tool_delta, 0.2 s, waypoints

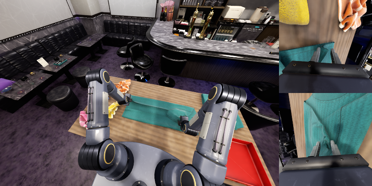R 362 776 344, 16 76 62, 1 63 -78, 35. L -101 781 576, 16 77 62, 19 -64 74, 35. Base. Camera 819, 0 76 64, 100 0 0

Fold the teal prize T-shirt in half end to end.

R499505491 L501494492500500500500
